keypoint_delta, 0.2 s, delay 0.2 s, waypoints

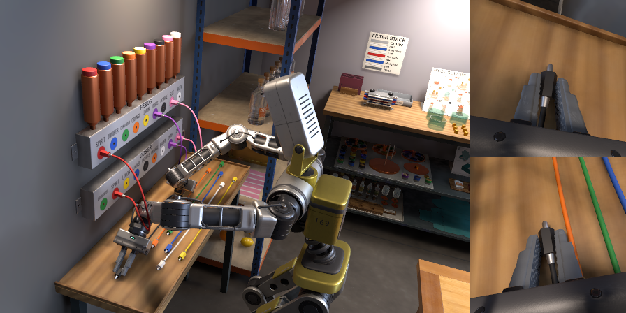R -108 1017 1628, 17 64 75, 95 9 -29, 17. L -270 1016 1093, -29 64 -71, -95 -9 30, 17. Base. Camera 1038, 4 46 89, 100 -10 0

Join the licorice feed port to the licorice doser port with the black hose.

R530488490475484508440493519 L530489491476485508441493519 B500500500
